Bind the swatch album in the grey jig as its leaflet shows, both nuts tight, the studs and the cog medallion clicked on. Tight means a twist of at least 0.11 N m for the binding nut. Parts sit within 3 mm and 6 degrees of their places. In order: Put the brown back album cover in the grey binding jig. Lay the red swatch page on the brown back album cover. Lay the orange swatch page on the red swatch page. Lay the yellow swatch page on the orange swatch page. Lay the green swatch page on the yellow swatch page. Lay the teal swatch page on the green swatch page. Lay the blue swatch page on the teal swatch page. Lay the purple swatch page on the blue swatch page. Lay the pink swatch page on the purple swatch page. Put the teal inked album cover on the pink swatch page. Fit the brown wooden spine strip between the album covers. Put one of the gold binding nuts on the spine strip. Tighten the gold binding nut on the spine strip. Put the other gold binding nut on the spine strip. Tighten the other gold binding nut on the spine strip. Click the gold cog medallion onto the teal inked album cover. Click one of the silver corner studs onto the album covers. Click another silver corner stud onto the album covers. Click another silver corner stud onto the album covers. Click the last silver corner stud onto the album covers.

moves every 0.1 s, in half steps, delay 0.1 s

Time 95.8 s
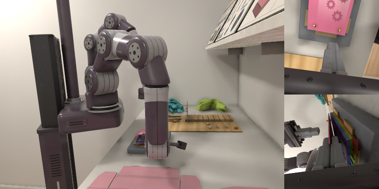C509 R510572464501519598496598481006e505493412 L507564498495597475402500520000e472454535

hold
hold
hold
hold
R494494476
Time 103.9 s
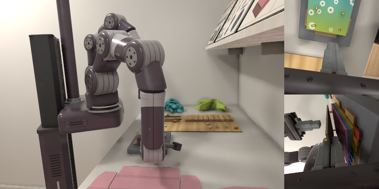C509 R505571465499512599498599488007e503496410 L507564498495597475402500520000e472454535

R499504502494500500500
R500502503494500500500
R500500503497500500514
R499498502499500502505
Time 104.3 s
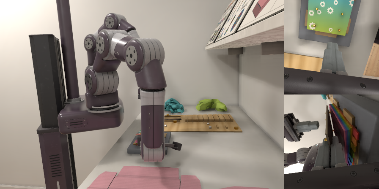C509 R505572465499515599497599485007e503495410 L507564498495597475402500520000e472454535

hold
hold
hold
hold
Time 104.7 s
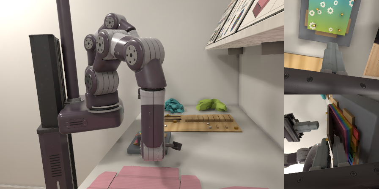C509 R505572465499515599497599485012e503495411 L507564498495597475402500520000e472454535

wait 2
R492496475
R488488448
R486466439
R492446444501500498500
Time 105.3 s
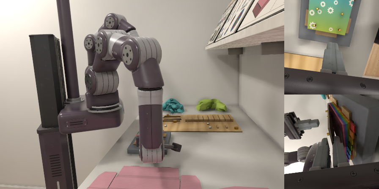C509 R503570458499516599496599484012e498492407 L507564498495597475402500520000e472454535

R520438451505500497500
R552436460510500498500
R579442465515502497500
R594452469518504497500
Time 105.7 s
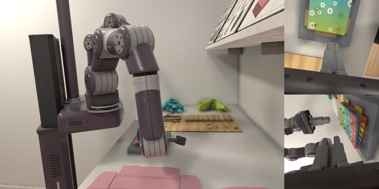C509 R508559449500513599498599487012e498486407 L507564498495597475402500520000e472454535

R589462475517504496500
R572468482514504496500
R540480492
R514490499
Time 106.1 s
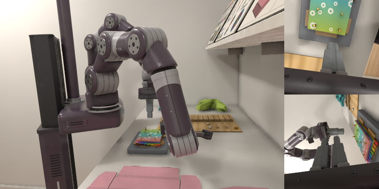C509 R526551443501502600500600498012e506489409 L507565498495597475402500520000e472454535

R502496501503502500500
hold
hold
hold
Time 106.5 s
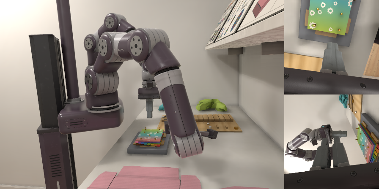C509 R528550443502500600500600500012e507489409 L507564498495597475402500520000e472454535

B499501493
B498504481
B497507468
B495509455
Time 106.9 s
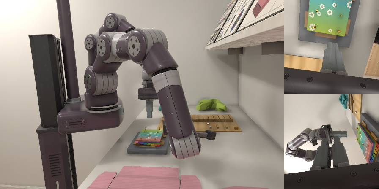C509 R526550441505500600500600500012e504489408 L506565497494597475403500522000e472454535

B494511444
B493513435
B493515428
B493516426
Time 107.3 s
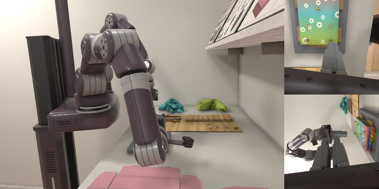C509 R511550432521500598500600500012e484489402 L501565490491597476407500538000e473454533

B493516424
B492516425
B493515429
B494513437
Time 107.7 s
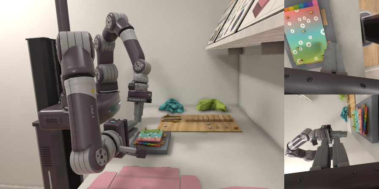C509 R489550423542500591500600500012e456489400 L492565482486597479418500557000e475454530

B494511445
B495509456
B497506468
B498503482
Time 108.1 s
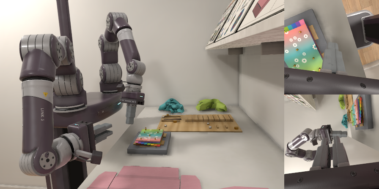C509 R470550420557500582500600500012e433489403 L483564478482597482429500571000e475454528

hold
hold
hold
hold
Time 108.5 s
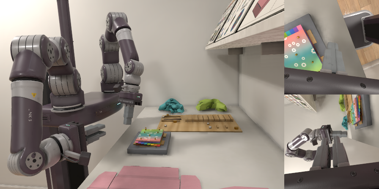C509 R468550419559500581500600500012e431490404 L482564477482597482431500572000e475454527

hold
hold
hold
L520502530501508498500
L541506560501516496500
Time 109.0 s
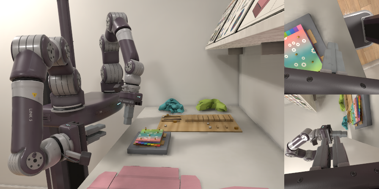C509 R468550420559500581500600500012e431489404 L482564477482597482431500572000e475454528

L557510584502522491500
L567514598503526490540
L572514604505528491540
L573514606506528490537
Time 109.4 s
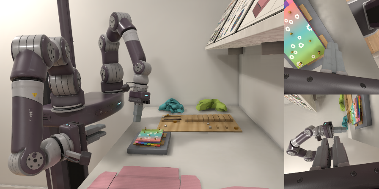C509 R468550420559500581500600500012e431489404 L496567496484598486445503583024e481454536

L573514606506528490500
L573514603506528490500
L573514606506528490500
L575514607507528488500
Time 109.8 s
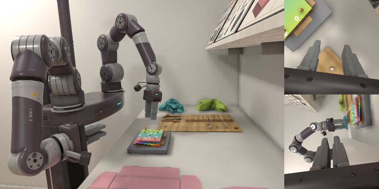C509 R468550420559500581500600500012e431490404 L510570515488599491460504592046e486454542

L576514606507528488500
L576514606507528488500
L574514604506528490500
L571514602506528490500
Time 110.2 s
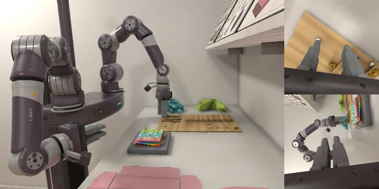C509 R468550420559500581500600500012e431490404 L526573537494600496480503598046e494457550

L555518580506524490500
L537520555505518491500
L518512528
hold
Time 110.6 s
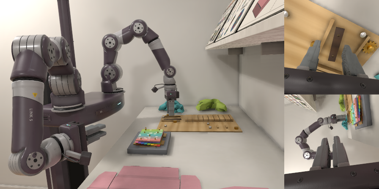C509 R468550420559500581500600500012e431490404 L538577554499600499498501600046e501461558

hold
hold
L500500503
L500502503500500500480
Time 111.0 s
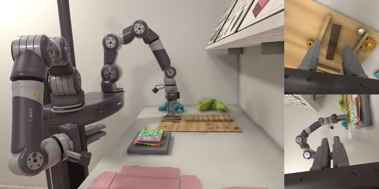C509 R468550420559500581500600500012e431490404 L538577555500600500498500600046e501461558

L505516504
L506528505500502500500
L503528505
L502522504
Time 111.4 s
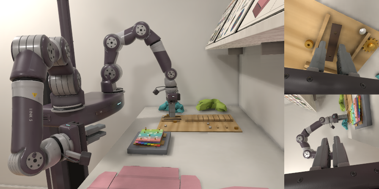C509 R468550420559500581500600500012e431490404 L539581555500600500499500600026e504463558

L499516504501500498500
L499514504
hold
L499502502
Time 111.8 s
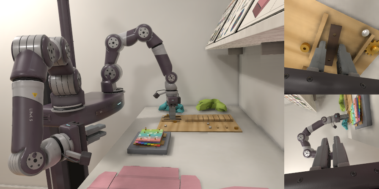C509 R468550420559500581500600500012e431490404 L540585556500600500499500600026e507466558

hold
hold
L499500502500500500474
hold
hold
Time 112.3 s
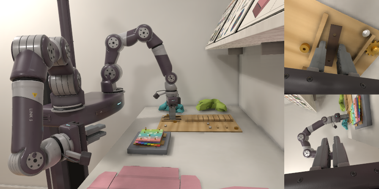C509 R468550420559500581500600500012e431490404 L540585556500600500499500600019e506466558

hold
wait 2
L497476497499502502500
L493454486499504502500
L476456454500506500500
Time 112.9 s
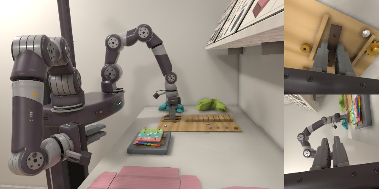C509 R468550420559500581500600500012e431490404 L539582555500600500500500600019e503463557

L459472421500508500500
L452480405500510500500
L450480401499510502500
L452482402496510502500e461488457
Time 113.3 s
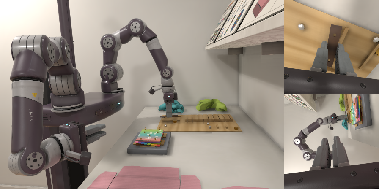C509 R468550420559500581500600500012e431490404 L531576538501600502506498600019e495458547

L452482402496510502500e464492459
L449480399497510503500e465492458
L450480401497510500500e469492459
L452482402497508500500e471496460
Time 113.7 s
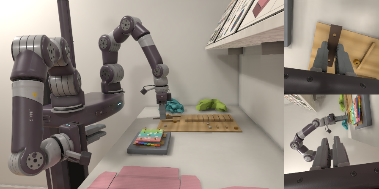C509 R468550420559500581500600500012e431490404 L521572516501600502513498599019e488457538

L455482407497508503500e475500461
L461484425497508503500e482502469
L469490443e487502476
L481498463497504500500e494504482
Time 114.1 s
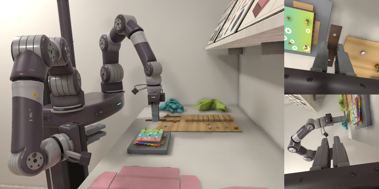C509 R468550420559500581500600500012e431490404 L513569500500600501518499598019e484457532

L488506480e500506484
L495508491e503506490
L498508499499502502500e502506494
L499504502e501504498
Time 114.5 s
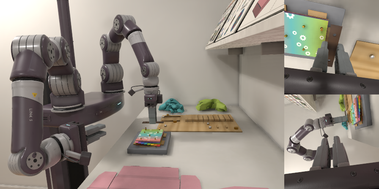C509 R468550420559500581500600500012e431490404 L510570494500600500520500598019e484458529

Le500502500
hold
hold
hold
L498502490
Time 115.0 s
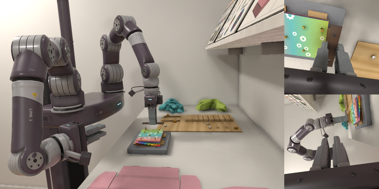C509 R468550420559500581500600500012e431490404 L510570494500600500521500598019e484458529

L495504478
L493504474
L494504476
L494506485
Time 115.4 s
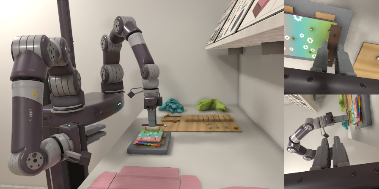C509 R468550419559500581500600500012e431490404 L509571489500600501521499598019e484460526

L498506496
L500508500
L500508503
hold
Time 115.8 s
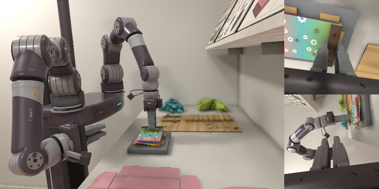C509 R468550420559500581500600500012e431489404 L509573488500600500521500598019e484461524

L499502502500500500500
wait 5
L499498502
hold
hold
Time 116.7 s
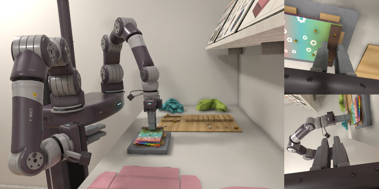C509 R468550420559500581500600500012e431490404 L509574487500600500521500598019e485462524

L499504502
L499510502
L499508502
L499504502500500500515
L499504502500500500509
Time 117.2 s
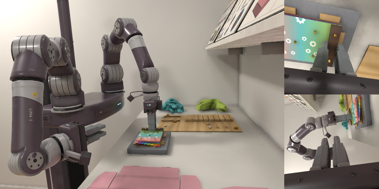C509 R468550420559500581500600500012e431490404 L509575487500600500521500598019e485462523

hold
hold
hold
hold
L500476503497490500500
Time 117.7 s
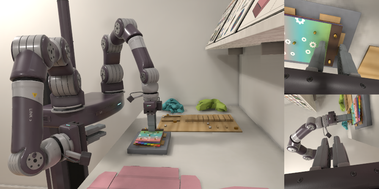C509 R468550420559500581500600500012e431490404 L508575487500600501521499598028e485463523

L505458509493476502500
L519468539489458507500
L537490571485440511500
L549502588483430511500
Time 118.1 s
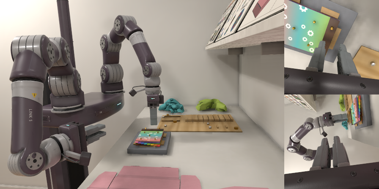C509 R468550419559500581500600500012e431490404 L512570493497600494497506600028e485459529

L554506595484426513516
L555508596486426514500
L555510596487428518500
L555510599488428521500
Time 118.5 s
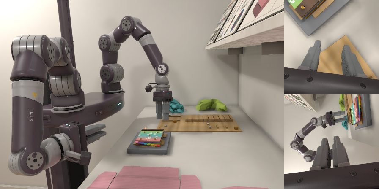C509 R468550420559500581500600500012e431490404 L525571515493597477440514578044e493458545

L557508597488430524500
L557508597487430525500
L553510589488434524500
L538514566492448519500
